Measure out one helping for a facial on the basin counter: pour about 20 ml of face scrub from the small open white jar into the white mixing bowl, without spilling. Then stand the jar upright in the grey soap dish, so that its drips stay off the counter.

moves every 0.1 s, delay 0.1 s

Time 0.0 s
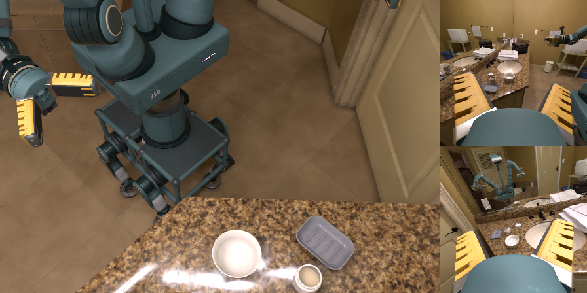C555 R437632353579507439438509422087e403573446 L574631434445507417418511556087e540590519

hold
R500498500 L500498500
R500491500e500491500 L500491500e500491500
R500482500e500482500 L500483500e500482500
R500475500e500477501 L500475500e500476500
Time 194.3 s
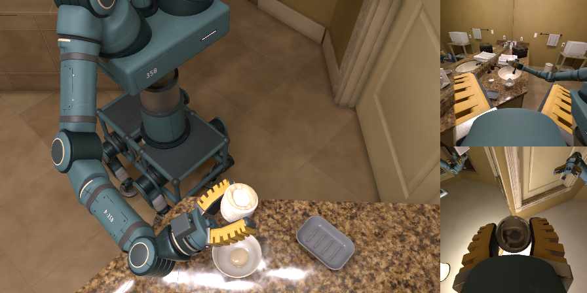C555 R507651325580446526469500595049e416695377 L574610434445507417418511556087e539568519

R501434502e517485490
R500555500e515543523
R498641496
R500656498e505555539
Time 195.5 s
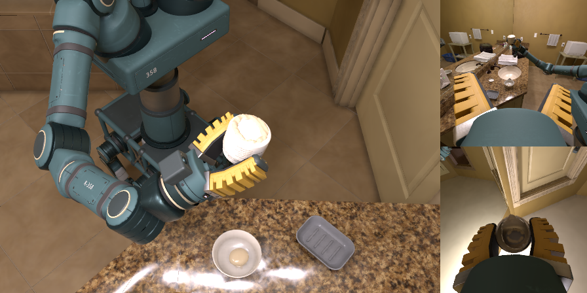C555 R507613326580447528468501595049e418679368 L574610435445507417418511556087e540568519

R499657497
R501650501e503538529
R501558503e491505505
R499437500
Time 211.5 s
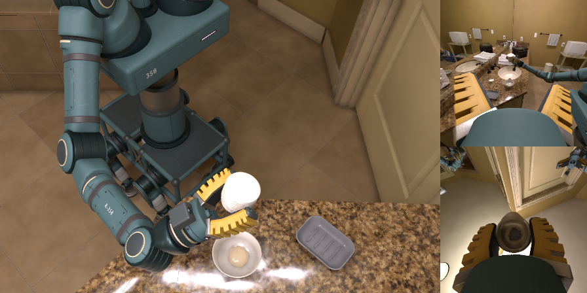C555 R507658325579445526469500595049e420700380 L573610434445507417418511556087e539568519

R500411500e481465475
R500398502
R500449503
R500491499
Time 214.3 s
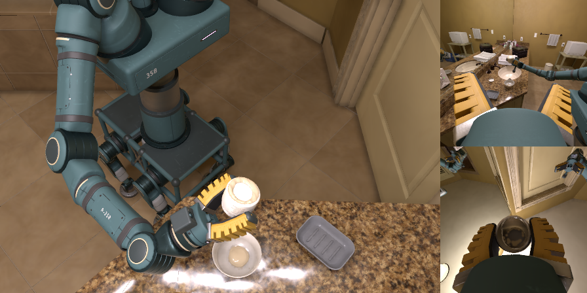C555 R507646325580446526469500595049e415692375 L574610434445507417418511556087e539568519

R501462500e518498497
R499580498
R498649496
R500653499e506550536
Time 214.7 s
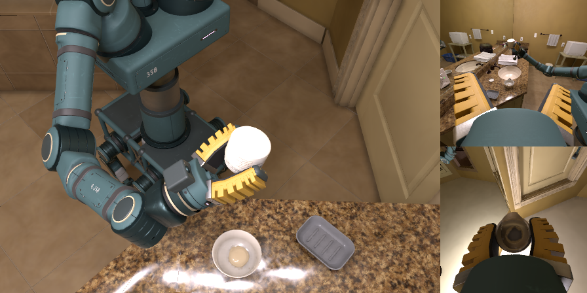C555 R507629326580446526469500595049e418689373 L574610435445507417418511556087e540568519

R502609502e500522517
R500494501
R500393500
R499341501
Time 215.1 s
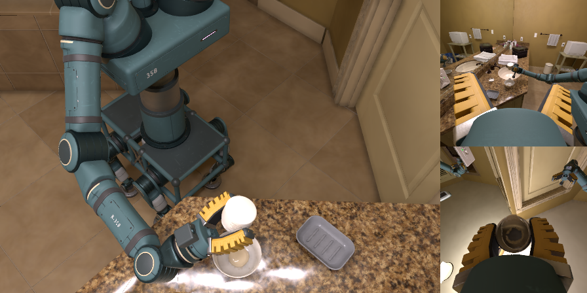C555 R507667325579445525469500595049e418700381 L574610434445507417417511556087e539569519

R500341502e505434462
R500433502e517484490
R500556500e515544523
R499642496e510574544
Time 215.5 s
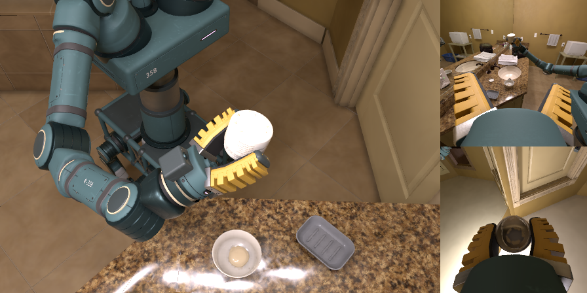C555 R507618326580447527469501595049e419687372 L574610435445507417418511556087e539568519

R500657498e505556539
R501625502e498524520
R500519502e486493495
R500409500
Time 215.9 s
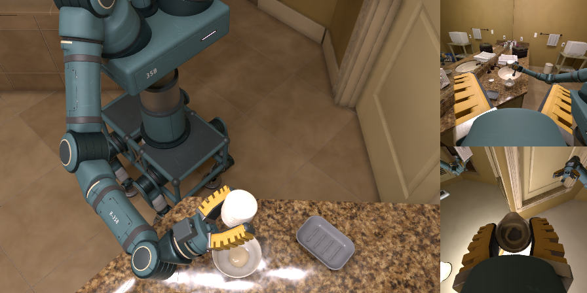C555 R507670326579444525469500595049e420702382 L574610434445507417418511556087e539568519

R500352500e484443462
R500341502e504436463
R500402502e518469482
R500526500e516529515
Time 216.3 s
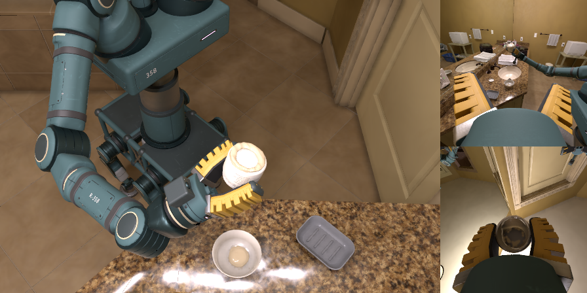C555 R507622325580446527468501595049e416682369 L573610435445507417418511556087e539568519

R499625496e511570540
R500658497e506564543
R501650501e501536528
R500553502e491504503
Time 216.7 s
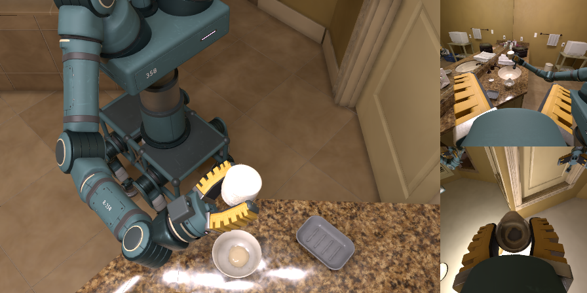C555 R507653325580445525469500595049e420699380 L573610434445507417418511556087e539568519

R499440500
R500358500
R500339502e494432460
R501376502e513453474
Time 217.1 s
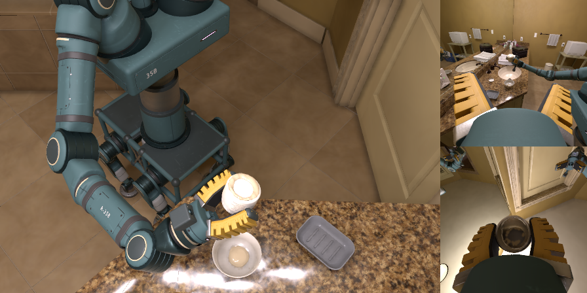C555 R507643325580446526469500595049e415692374 L574610434445507417418511556087e539569519

R501494501e516513506
R499609497e511565536
R499654496e508569544
R501655500e503542531
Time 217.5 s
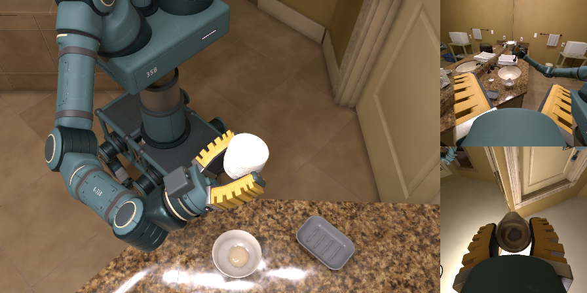C555 R507633326580446526469500595049e419691374 L574610435445507417417511555087e540569519

R501577503e492509508
R499457500
R500372500
R500342501e491437461
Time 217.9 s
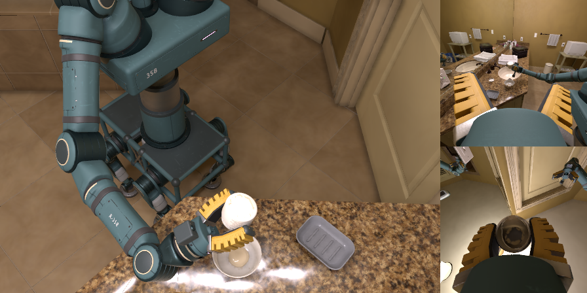C555 R507662325579445526469500595049e417698379 L574610434445507417418511556087e539568519

R500360502e513447470
R500463501e519501499
R499580499e513553529
R499651496
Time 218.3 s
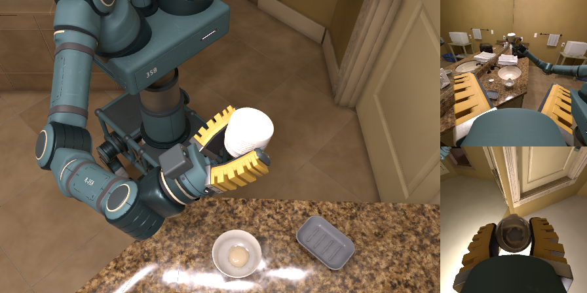C555 R507614327580447527469501595049e419680368 L574610435445507417418511556087e540568519

R501656498e503549535
R501606502e496518515
R499493501
R500394500
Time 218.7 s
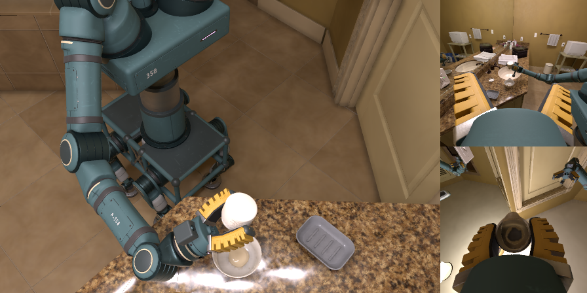C555 R507671326579444525469500595049e420702382 L574610434445507417417511555087e539569519

R500343501
R501342502e506435462
R500431502e517483489
R500560500e514545524
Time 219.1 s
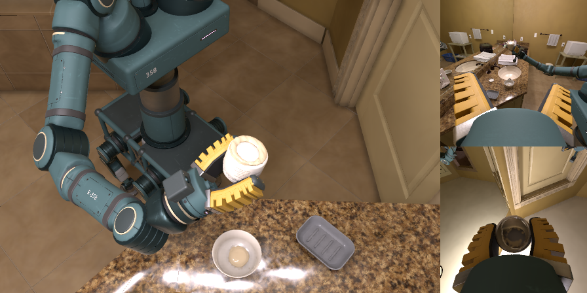C555 R507618326580446527468501595049e416680368 L573610434445507417418511556087e540568519

R498640495e510574543
R500654498e505555538
R501623502e497524519
R500519502e486492495
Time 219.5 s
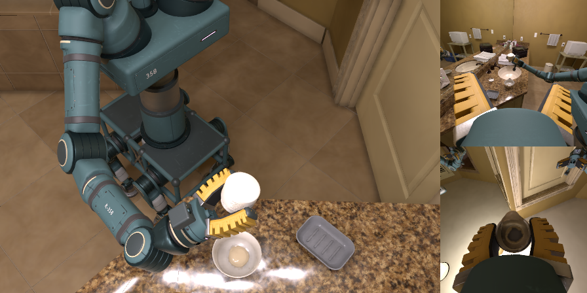C555 R507657325579445526469500595049e420700380 L574610434445507417418511556087e539569519

R500412499
R500397501
R500448503
hold
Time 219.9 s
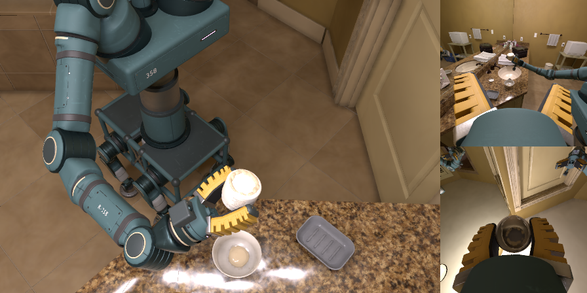C555 R507645326580446527469501595049e415691375 L573610434445507417418511556087e539568519

hold
hold
R500499501
hold
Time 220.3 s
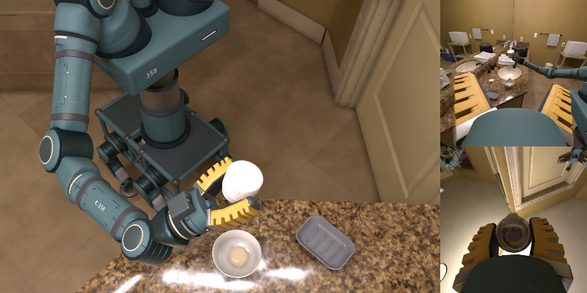C555 R507642326580445526469500595049e414691374 L574610434445507417418511556087e539569519

R500533499
R500590498
R500608500
R501521501
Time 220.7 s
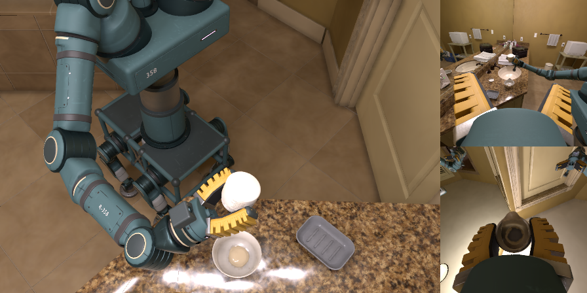C555 R507657325580446526469500595049e416696378 L574610435445507417418511556087e539568519

R501409500
R499348501
R500341503e505437463
R501405501e520472483
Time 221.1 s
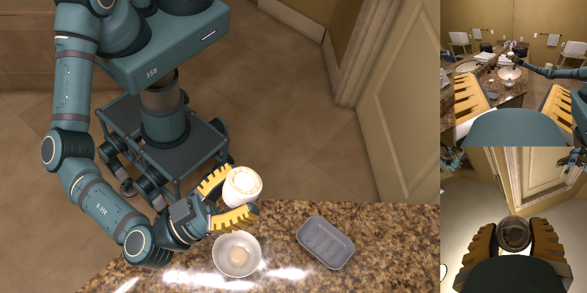C555 R507638325580446527469501595049e414688373 L573610435445507417418511556087e539568519

R501526500e515528514
R499624497e507567538
R498657497e507565543
R501646500e504537528
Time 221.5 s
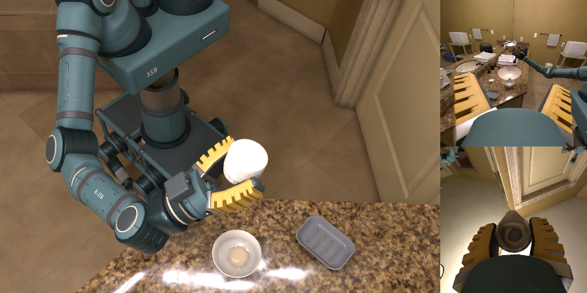C555 R507637326580445526469500595049e419693375 L574610435445507417418511556087e539568519

R501553502e493504504
R500438501
R499359501
R500339502e494433459
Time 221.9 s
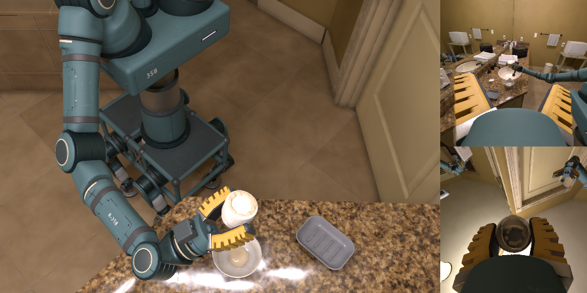C555 R507658325579445526469500595049e417698379 L574610434445507417418511556087e539568519

R501379502e513455474
R501498501e516515507
R499607497e512563536
R498655496e509570545
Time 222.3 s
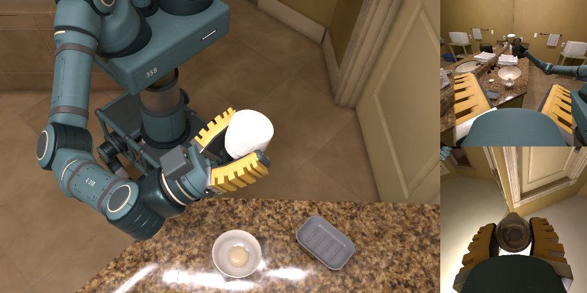C555 R508618327580447527469501595049e418683369 L574610435445507417418511556087e539568519

R501654499e503541531
R501579502e491509508
R499459500
R500372500
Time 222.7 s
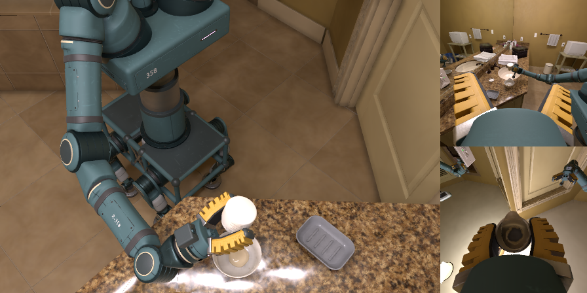C555 R507671326579444525469499595049e419702382 L574610434445507417417511555087e539568519

R500344502e491438461
R501359502e513446469
R500463501e519500498
R499581498e513553529
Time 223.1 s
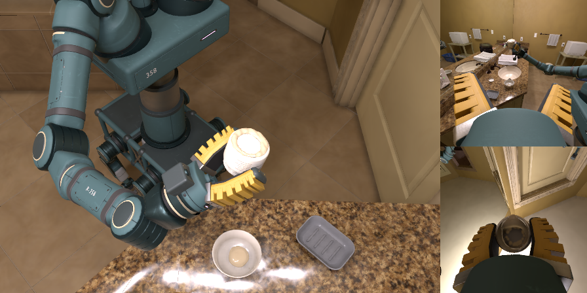C555 R507616326580446527468501595049e417680368 L574610435445507417418511556087e539569519

R498650495e509574545
R501657499e504550536
R502610503e496520517
R500498501
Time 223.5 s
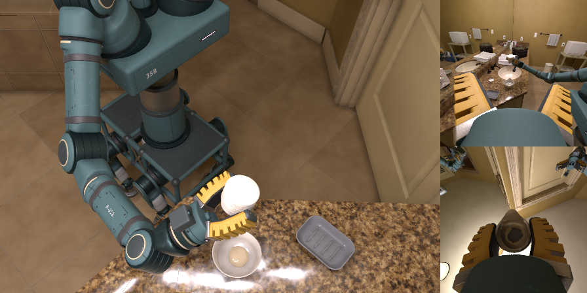C555 R507660325579445526469500595049e420701381 L574610434445507417418511556087e539569519

R500393499
R499346501
R500339503e505434462
R500433502e518484489
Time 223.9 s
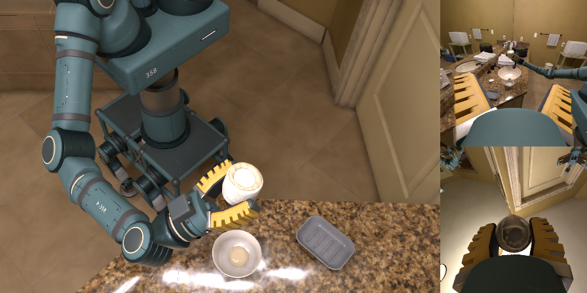C555 R507635325580446527469501595049e415687372 L573610434445507417418511556087e539568519

R500557500e515544523
R499643495e510575544
R500653498e505554538
R501628502e498526520
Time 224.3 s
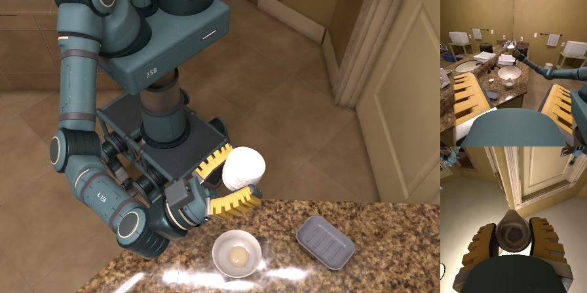C555 R507641325580445526469500595049e420695377 L574610434445507417418511556087e539569519

R500520502e486493495
R500410499
R500351500e484442462
R501341502e504436463
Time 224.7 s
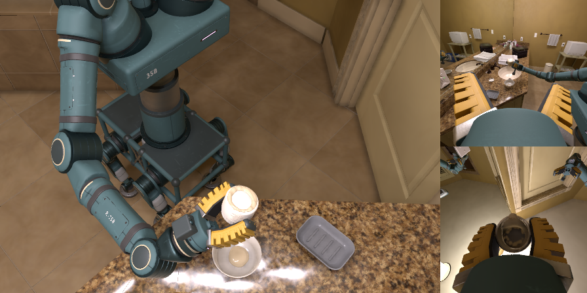C555 R507654325579445526469500595049e416695377 L574610434445507417418511556087e539569519

R501405502e518471483
R500528500e516531516
R498625496e511570540
R499658497e506564543
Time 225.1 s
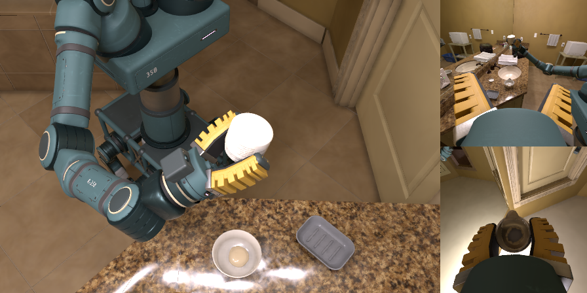C555 R507628326580446526469500595049e420693376 L574610435445507417418511556087e539569519

R501645501e500534526
R501553502e491503503
R500437500
R500359500
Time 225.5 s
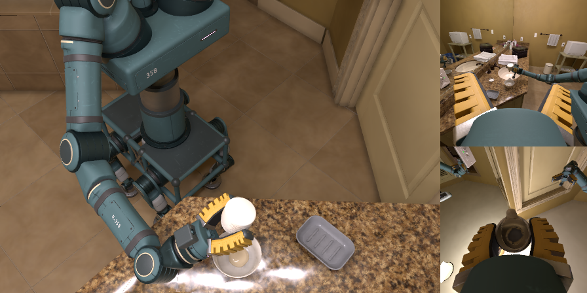C555 R507671325579444525469499595049e419702382 L574610434445507417417511555087e539569519

R500338502e494432459
R500380502e513456475
R500493501e517514506
R499608497e511564535
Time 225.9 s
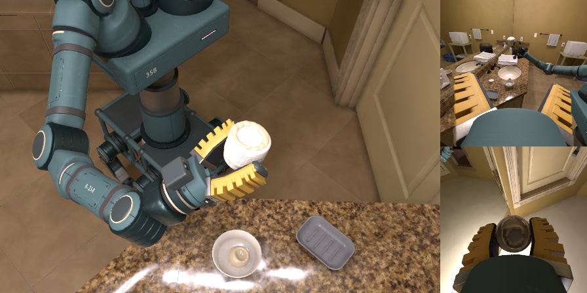C555 R507614326580447528468501595049e417679368 L574610435445507417418511556087e540568519

R499654496e508568544
R501656499e503542531
R501579503e492510508
R499461501
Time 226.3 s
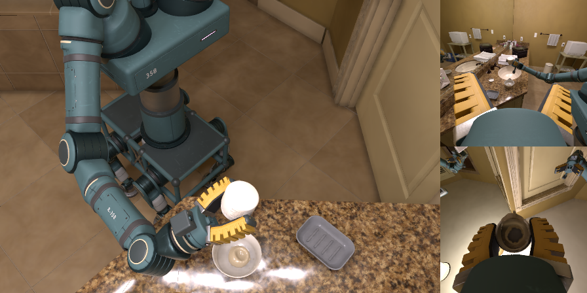C555 R507665325579445526469500595049e420701381 L574610434445507417418511556087e539568519

R500391501
R500419502
R500473501
R500499498
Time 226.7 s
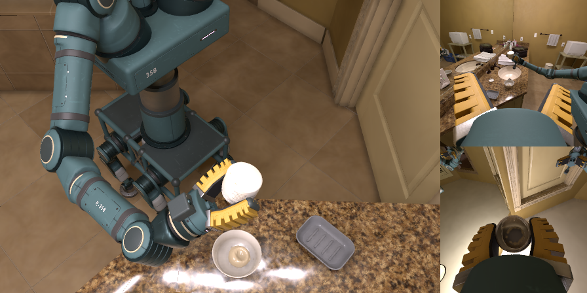C555 R507642326580446527469501595049e414691374 L573610435445507417418511556087e539568519

hold
hold
hold
R501561499
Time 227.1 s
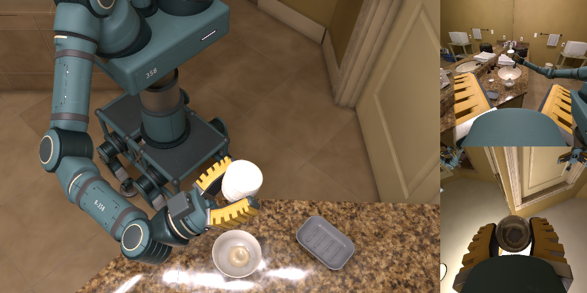C555 R507642326580445526469500595049e414691374 L573610434445507417418511556087e539569519

R501620498
R500579500
R501456501
R500371501
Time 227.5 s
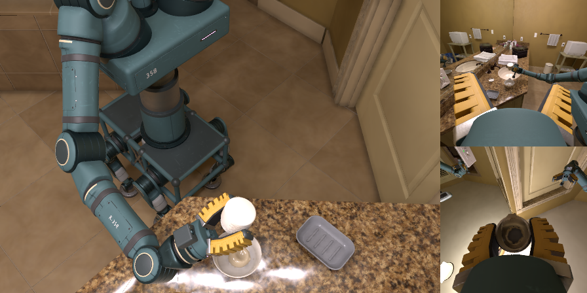C555 R507672325579444525469499595049e418701381 L574610434445507417417510556087e539569519

R499342503e492437462
R500359502e515447470
R501461500e517498497
R500581498e510551527
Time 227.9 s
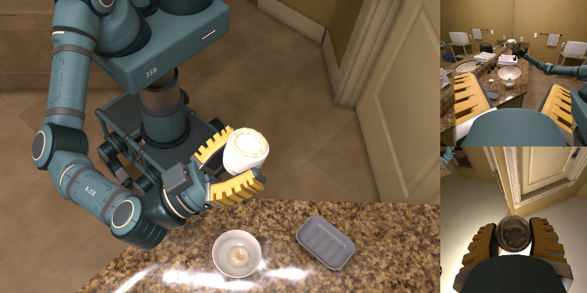C555 R507616326580446527468501595049e417679368 L573610434445507417418511555087e539568519

R498650496e508573544
R500655499e506550536
R502610502e499522518
R500494501
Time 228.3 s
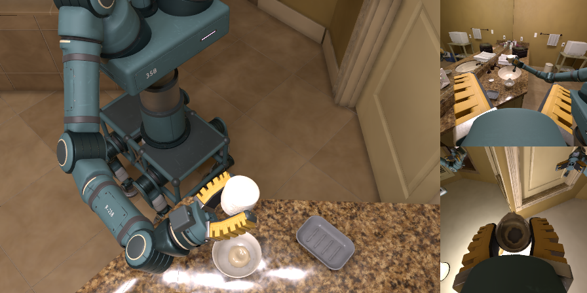C555 R507661325579445525469500595049e420701381 L573610434445507417418511556087e539568519

R500393500
R499343501
R500342502e505434462
R500431502e517483489
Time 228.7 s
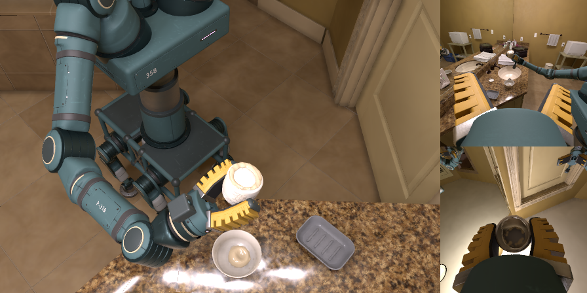C555 R507635325580446526469500595049e415688372 L573610434445507417418511556087e539569519

R500558500e514544524
R499642496e510574544
R500654498e506554538
R501624502e498524519
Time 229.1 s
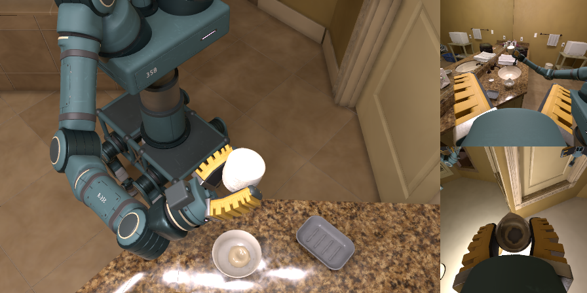C555 R507642325580445525470500595049e420695377 L574610434445507417418511556087e539568519

R500518502e486492495
R500411499
R500350500e484442462
R500339502e503436462
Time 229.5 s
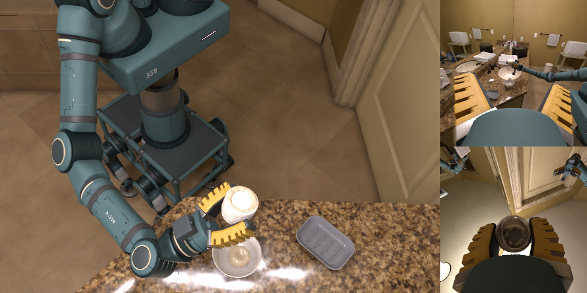C555 R507654325579445526469500595049e416695377 L574610434445507417418511556087e539568519

R500401502e517469481
R500523501e516529514
R499626496e511570540
R500659497e507565543
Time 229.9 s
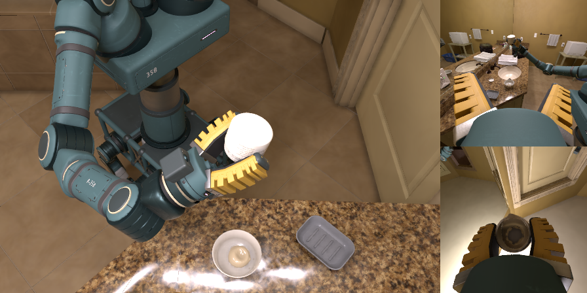C555 R507620326580446527469501595049e419684370 L574610435445507417418511556087e539569519

R501647501e501535527
R501554502e491504504
R499438500
R500359500
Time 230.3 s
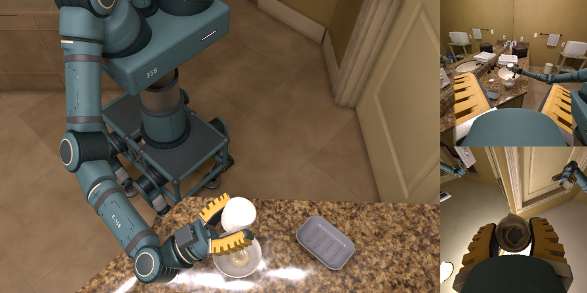C555 R507671325579444525469499595049e419702382 L574610434445507417417511555087e539569519

R500336502e494431459
R500376502e514453473
R500494501e516514506
R499608497e511564535
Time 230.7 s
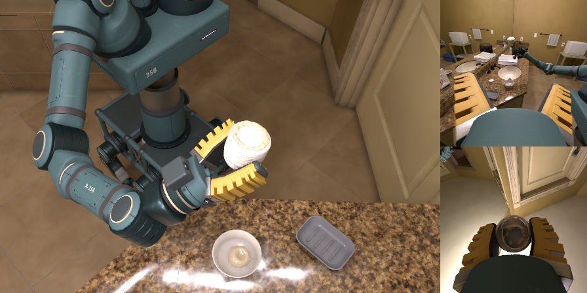C555 R507614326580447528468501595049e417679368 L574610435445507417418511556087e539568519

R499656496e509570545
R501653500e503540531
R501578503e492509508
R499460500
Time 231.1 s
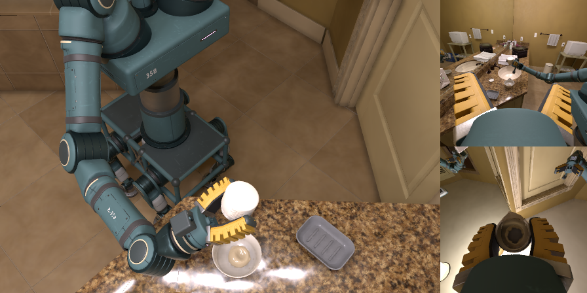C555 R507671326579445525469499595049e419702382 L574610434445507417418511556087e539568519

R500372499
R500342501e491437461
R501357503e513446469
R500461501e519500498
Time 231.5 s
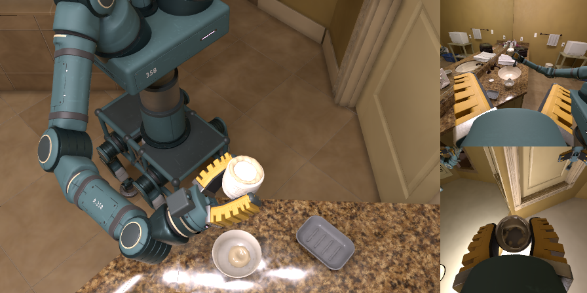C555 R507622326580446527468501595049e417679368 L573610435445507417418511556087e539568519

R499584498e512555530
R498651495
R501654499e503548535
R502607503e496519516
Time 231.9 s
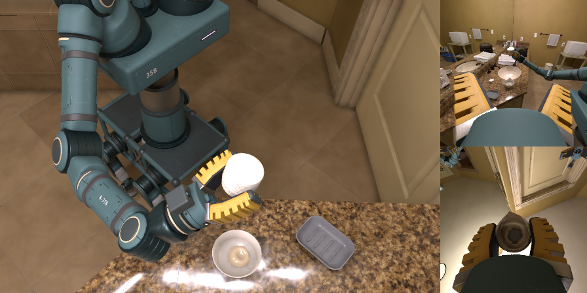C555 R507645325580445525469500595049e420697378 L573610434445507417418511556087e539569519

R500496501
R500394499
R499344500
R500340503e505434462
